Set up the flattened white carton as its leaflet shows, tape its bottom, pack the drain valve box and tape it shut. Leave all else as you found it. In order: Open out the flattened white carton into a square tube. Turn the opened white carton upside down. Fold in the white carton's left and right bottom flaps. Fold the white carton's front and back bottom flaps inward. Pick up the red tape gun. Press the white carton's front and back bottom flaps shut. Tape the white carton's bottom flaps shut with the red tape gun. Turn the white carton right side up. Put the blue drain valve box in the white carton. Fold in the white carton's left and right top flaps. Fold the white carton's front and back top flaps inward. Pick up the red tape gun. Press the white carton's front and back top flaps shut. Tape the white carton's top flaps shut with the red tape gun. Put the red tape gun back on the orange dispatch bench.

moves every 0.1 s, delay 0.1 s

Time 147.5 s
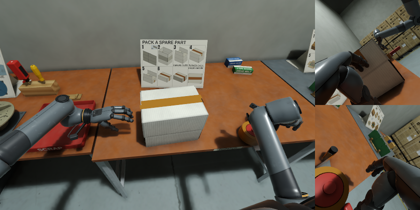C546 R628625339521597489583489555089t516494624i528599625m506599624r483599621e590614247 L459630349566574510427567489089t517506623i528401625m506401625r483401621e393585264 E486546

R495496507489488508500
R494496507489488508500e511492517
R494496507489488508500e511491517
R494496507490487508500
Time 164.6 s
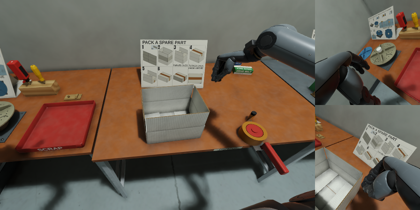C546 R559585372468592479464508593000t516545621i524551625m506549624r487552621e620547277 L364579313486599503594514469072t517498623i528409625m506409625r483408621e377526214 E486546

hold
L500501500
hold
hold
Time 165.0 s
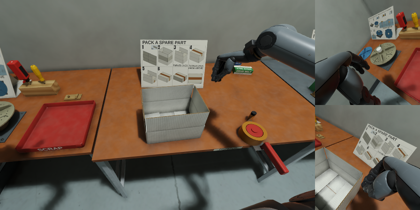C545 R559585372468592479464508593000t515545621i524550624m506549624r487552621e620547277 L364579313486599504594514470072t517498623i528409625m506409625r483408621e377526214 E486546

hold
hold
B500500498
B500500494
B500500488
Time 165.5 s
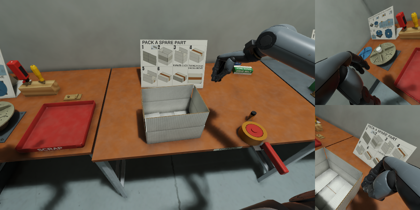C545 R559585372468592479464508593000t515545621i524550624m506549624r487552621e620547278 L364579313486599504594514470072t517498623i528409625m506409625r483408621e377526214 E486546

B500500481
B500500474
R502500500 L502499500 B500500468
B500500464
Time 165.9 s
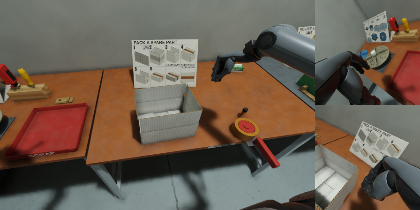C545 R559585372468592479464508593000t515545621i524550624m506549624r487552621e620547279 L364579313486599504594514470072t517498623i528409625m506409625r483408621e377526212 E486546

B500500459
L500500501 B500500454
B500500448
B500500444
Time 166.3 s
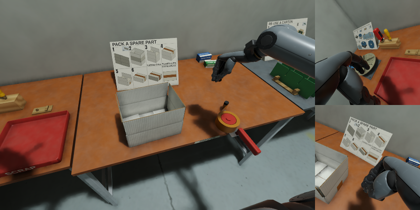C545 R560585372468592479464508593000t515545621i524550624m506549624r487552621e619547280 L364579313486599504594514470072t517498623i528409625m506409625r483408621e377526212 E486546

R501500499 B500500440
B500500436
L501500500 B500500431
B500500428
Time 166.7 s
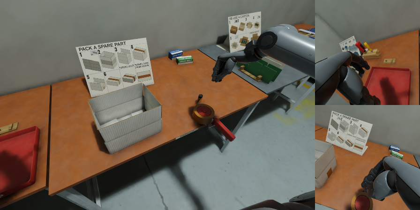C546 R560585372468592479464508593000t515545621i524550624m506549624r487552621e619547280 L364579313486599504594514470072t517498623i528409625m506409625r483408621e377526211 E486546

R501500500 L501500500500501500500 B500500425
B500500422
B500500419
L500499500 B500500418
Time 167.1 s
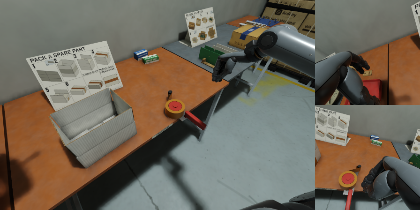C546 R560585372468592479464508593000t515545621i524550624m506549624r487552621e619547280 L365579313487599504594514469072t517498623i528409625m506409625r483408621e377526210 E486546

B500500417
B500500415
B500500414
B500500414
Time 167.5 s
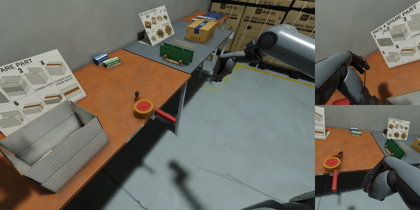C546 R560585372468592479464508593000t515545621i524550624m506549624r487552621e619547281 L365579313487599504594514469072t517498623i528409625m506409625r483408621e377526210 E486546

B500500415
B500500416
B500500417
B500500419
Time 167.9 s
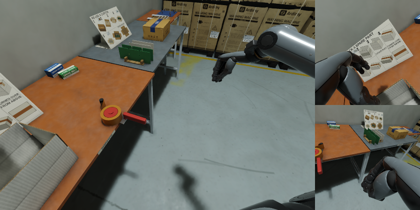C546 R560585372468592479464508593000t515545621i524550624m506549624r487552621e619547280 L365579313486599504594514469072t517498623i528409625m506409625r483408621e377526210 E486546

B500500421
B500500423
B500500426
L500500499 B500500430
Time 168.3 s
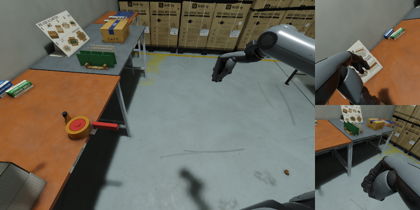C546 R560585372468592479464508593000t515545621i524550624m506549624r487552621e619547280 L365579313486599504594514469072t517498623i528409625m506409625r483408621e377526211 E486546

B500500433
B500500437
B500500442
R499499500 B500500447
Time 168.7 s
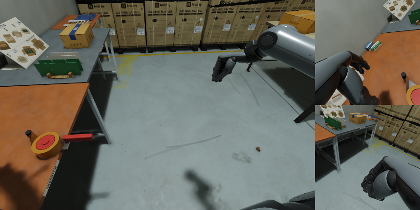C546 R560585372468592479464508593000t515545621i524550624m506549624r487552621e619547279 L365579313486599504594514469072t517498623i528409625m506409625r483408621e377526211 E486546

B500500452
L499500499 B500500457
B500500462
B500500467
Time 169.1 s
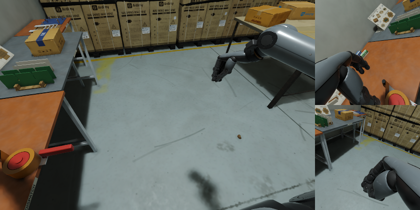C546 R560585372468592479464508593000t515545621i524550624m506549624r487552621e620547279 L364579313486599504594514469072t517498623i528409625m506409625r483408621e377526212 E486546

R499500500 B500500473
B500500479
L499500499 B500500486
R499500500 L499500498501499500500 B500500491
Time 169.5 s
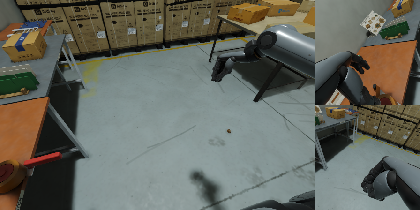C546 R559585372468592479464508593000t515545621i524550624m506549624r487552621e620547278 L364579313486599504594514469072t517498623i528409625m506409625r483408621e377526213 E486546

L499500499
L499500500500500500500 B503500501
L500500500 B509500506
B516500509
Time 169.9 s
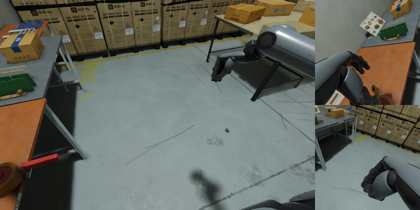C545 R559585372468592480464508593000t515545621i524550624m506549624r487552621e620548277 L364579313486599504594514469072t517498623i528409625m506409625r483408621e377526214 E486546

B522500513
B528500516
B534500519
B539500521
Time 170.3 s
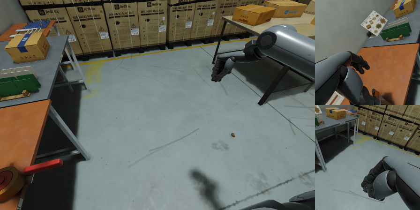C545 R559585372468592479464508593000t515545621i524550624m506549624r487552621e621547275 L364579313486599504594514469072t517498623i528409625m506409625r483408621e377526213 E486546

R498500501 L499501500 B544501524
B549501527
B554501527
B558501528
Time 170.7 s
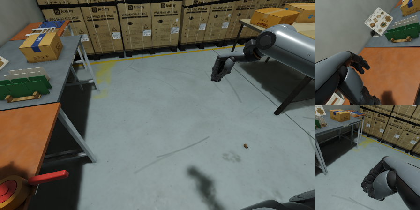C545 R559585372468592479464508593000t515545621i524550624m506549624r487552621e621547274 L364579313486599504594514469072t517498623i528409625m506409625r483408621e378526212 E486546

B561502532
L499500501 B564502534
B567502534
B569502534
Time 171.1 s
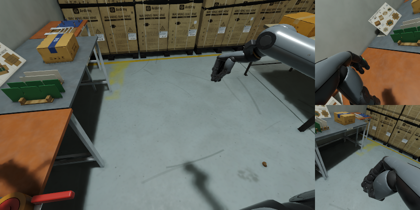C545 R559585372468592479464508593000t515545621i524550624m506549624r487552621e622548273 L364579312486599504594514469072t517498623i528409625m506409625r483408621e378526211 E486546

B571502536
B572503536
B572503537
B572503536
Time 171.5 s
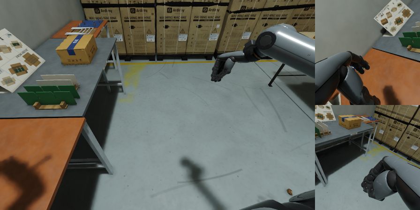C546 R559585372468592479464508593000t515545621i524550624m506549624r487552621e622547271 L364579312486599504594514469072t517498623i528409625m506409625r483408621e378526211 E486546

B572502534
B570502535
R500500500 B569503535
L500500499 B566503535
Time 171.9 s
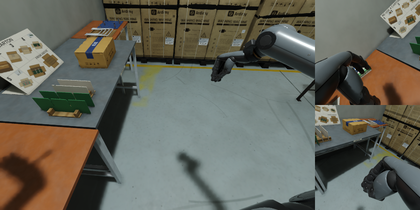C546 R559585372468592479464508593000t515545621i524550624m506549624r487552621e622547272 L364579312486599504594514469072t517498623i528409625m506409625r483408621e378526211 E486546

B564502531
B561502528
B557502527
B553502527
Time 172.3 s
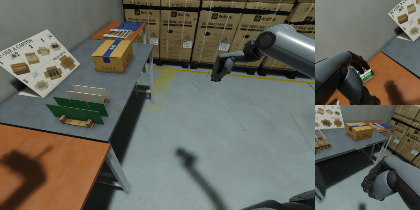C546 R559585372468592479464508593000t515545621i524550624m506549624r487552621e622548273 L364579312486599504594514469072t517498623i528409625m506409625r483408621e378526211 E486546

B548501523
B543501521
B538501519
R501499498 B533501517
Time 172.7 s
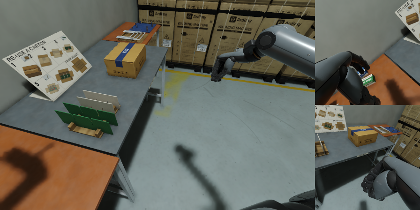C546 R559586372468592479464508593000t515545621i524550624m506549624r487552621e622548274 L364579312486599504594514469072t517498623i528409625m506409625r483408621e378526212 E486546

R502499498 L501499500 B527501513
B521501509
B515500506
B509500503
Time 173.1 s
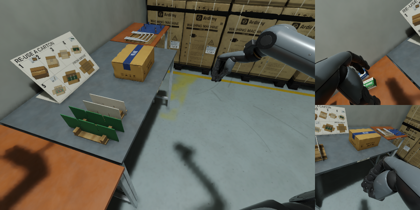C546 R559585372468592479464508593000t515545621i524550624m506549624r487552621e621547276 L364579313486599504594514469072t517498623i528409625m506409625r483408621e378526212 E486546

hold
hold
hold
L500500499
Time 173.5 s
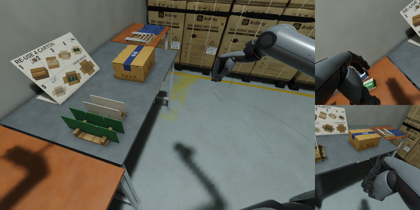C545 R559585372468592479464508593000t515545621i524550624m506549624r487552621e620547277 L364579313486599504594514469072t517498623i528409625m506409625r483408621e377526214 E486546

hold
hold
hold
hold
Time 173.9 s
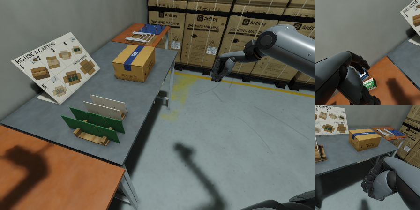C546 R559585372468592479464508593000t515545621i524550624m506549624r487552621e621547277 L364579313486599504594514469072t517498623i528409625m506409625r483408621e377526213 E486546

E503499
E520496
E549490
E583484
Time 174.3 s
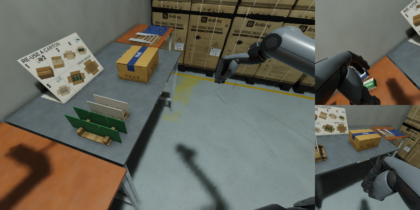C545 R566585369467592481468508594000t515545621i524550624m506549624r487552621e622548272 L368579319486599505593514465072t517498623i528409625m506409625r483408621e377526219 E488545

E612478
E632474
E639472
E633473
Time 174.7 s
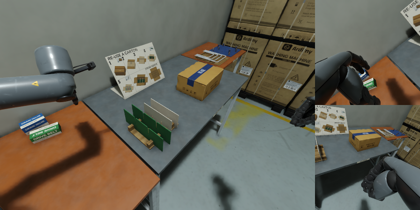C539 R622587322462592498516508598000t515545621i524550624m506549624r487552621e627549209 L424581369490599510566514426072t517498623i528409625m506409625r483408621e385528277 E516540

E614477
E585483
E550490
hold
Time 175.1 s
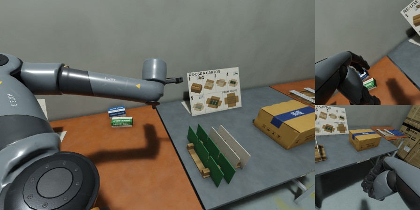C534 R651589254465592516559508580000t515545621i524550624m506549624r487552621e604552152 L497583387496599514524514404072t517498623i528409625m506409625r483408621e420530324 E544534

hold
hold
hold
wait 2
L487511515
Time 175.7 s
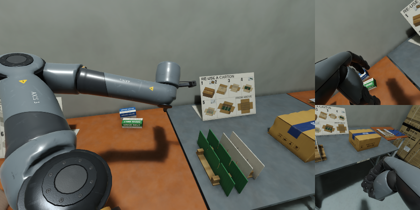C533 R652590247466592518563508577000t515545621i524550624m506549624r487552621e600552147 L505583387497599514520514403072t517498623i528409625m506409625r483408621e425530327 E546534

L474522529
L469526535
L469526536500499499500
L468526535
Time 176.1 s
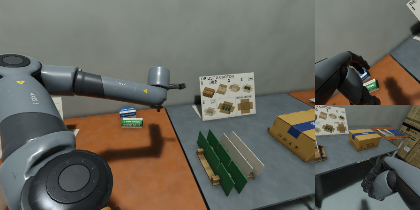C533 R652590247466592518563508577000t515545621i524550624m506549624r487552621e600552147 L496591397497599514520514403072t517498623i528409625m506409625r483408621e422531325 E546534

L469525535
L470525535
L469526535
L468526535500499500500
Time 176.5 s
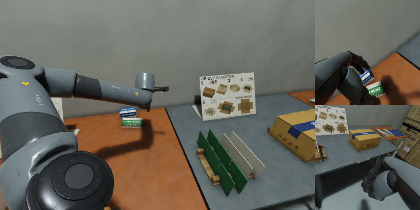C533 R652590247466592518563508577000t515545621i524550624m506549624r487552621e600552147 L483602413497599513520514403072t517498623i528409625m506409625r483408621e422532326 E546534

L469526535
L470526535
L469526534501499500500
L469526534
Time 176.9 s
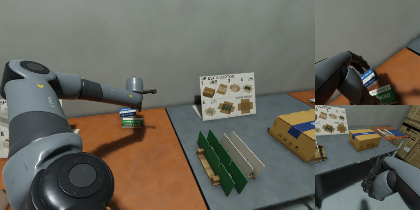C533 R652590247466592518563508577000t515545621i524550624m506549624r487552621e600552147 L469613428497599513521513403072t517498623i528409625m506409625r483408621e425536330 E546534

L469526535
L469526535e518518516
L469525533501499500500
L477518527
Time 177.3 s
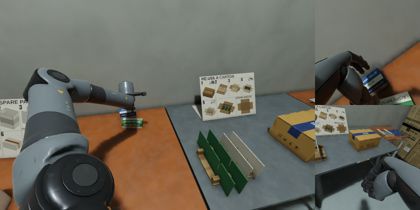C533 R652590247466592518563508577000t515545621i524550624m506549624r487552621e600552147 L455624443497599513522513403072t517498623i528409625m506409625r483408621e431543336 E546534

L484513518
L492506509
hold
hold
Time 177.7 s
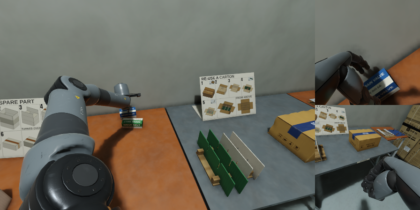C533 R652590247466592518563508577000t515545621i524550624m506549624r487552621e600552147 L448630451497599513522514403072t517498623i528409625m506409625r483408621e437550340 E546534

L499499500
L499502502
L495511512500499500500
L493521519
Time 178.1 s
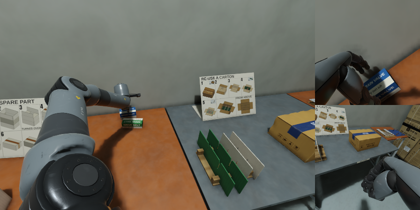C533 R652590247466592518563508577000t515545621i524550624m506549624r487552621e600552147 L448630451497599514522514404072t517498623i528409625m506409625r483408621e437550340 E546534

L496526514
L499525505
L499523500500499500500
L499521499
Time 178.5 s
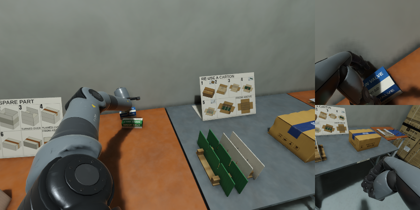C533 R652590246466592518563508577000t515545621i524550624m506549624r487552621e600552146 L446640456497599513523514404072t517498623i528409625m506409625r483408621e446561343 E546534

L500520499
L500516501
L500510501
hold
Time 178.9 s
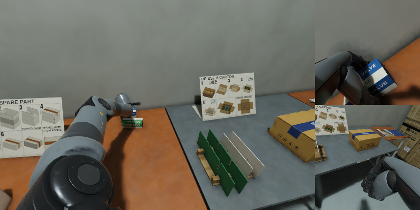C533 R652590247466592518563508577000t515545621i524550624m506549624r487552621e600552147 L446649456497599513524514404072t517498623i528409625m506409625r483408621e450569343 E546534

hold
hold
hold
hold
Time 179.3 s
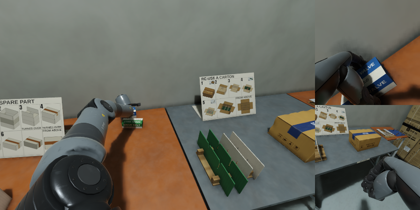C533 R652590247466592518563508577000t515545621i524550624m506549624r487552621e600552147 L446649457497599513524514404072t517498623i528409625m506409625r483408621e451570343 E546534

hold
L500500501
hold
hold
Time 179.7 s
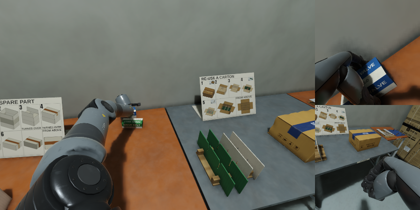C533 R652590247466592518563508577000t515545621i524550624m506549624r487552621e600552147 L446650457497599513524514404072t517498623i528409625m506409625r483408621e452570343 E546534

hold
Lt500494500i500505500m500505500r500504500
hold
Lt500494500i500505500m500505500r500504500
Lt500499500i500505500m500505500r500504500
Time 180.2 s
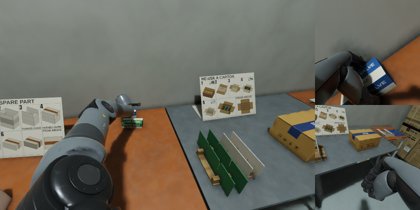C533 R652590247466592518563508577000t515545621i524550624m506549624r487552621e600552147 L446650457497599513524514404064t517494623i527413625m506413625r484412621e452571343 E546534

Lt500501500i500505500m500505500r500504500
Li500505500m500505500r500504500
Li500505500m500505500r500505500
Li500505500m500505500r500505500
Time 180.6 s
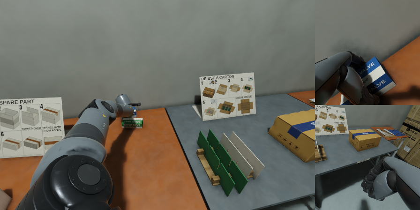C533 R652590247466592518563508577000t515545621i524550624m506549624r487552621e600552147 L446650457497599513524514404058t517494623i527419625m506419625r484416621e452571343 E546534

Li500505500m500506500r500505500
Lt500494500i500502500m500501499r501507500
Lt501484500i500505500m500502499
Lt501475498i499509498m500504498
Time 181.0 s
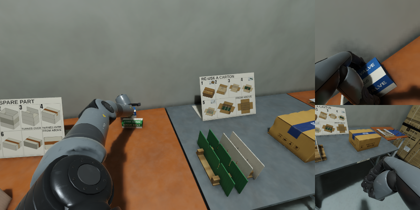C533 R652590247466592518563508577000t515545621i524550624m506549624r487552621e600552147 L446650457497599513524514404056t517494623i526422625m506422625r485423621e452571343 E546534

Lt501473497i499512498m500506499r500504499
Lt501473497i499514498m500508499r500505499
hold
hold
Lm500508498
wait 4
L500489499
L501476498
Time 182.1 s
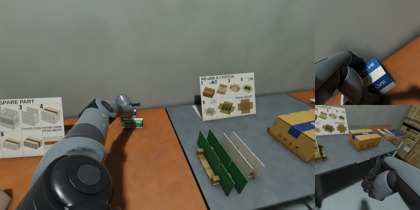C533 R652590247466592518563508577000t515545621i524550624m506549624r487552621e600552147 L446650457497599513524514404052t517492624i526423625m506423625r485423621e452571343 E546534

L502461494e476459499
L505454488
L512455480
L521462473500501500500
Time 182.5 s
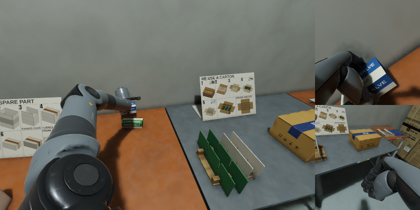C533 R652590247466592518563508577000t515545621i524550624m506549624r487552621e600552147 L447635454496599514524514404052t517492624i526423625m506423625r485423621e442555342 E546534

L527469468
L529473466
L530474466
L530474466
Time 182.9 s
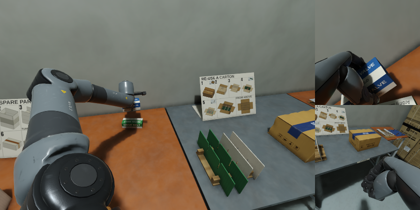C533 R652590247466592518563508577000t515545621i524550624m506549624r487552621e600552147 L457622441496599514524515404052t517492624i526423625m506423625r485423621e430541335 E546534

L530475466
L530475466
L530475465
L530475465
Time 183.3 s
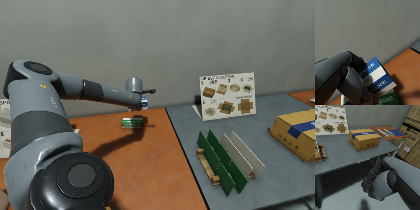C533 R652590247466592518563508577000t515545621i524550624m506549624r487552621e600552147 L471611426496599514524515404052t517492624i526423625m506423625r485423621e425535329 E546534

L530474466
L529475466
L530475466
L530475465
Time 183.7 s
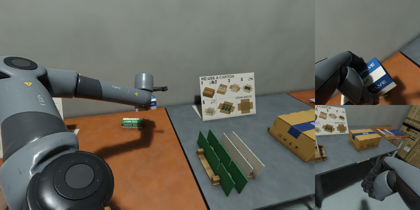C533 R652590247466592518563508577000t515545621i524550624m506549624r487552621e600552147 L484600411497599514524515404052t517492624i526423625m506423625r485423621e422532326 E546534

L530474465
L529475466
L530475466
L528477468
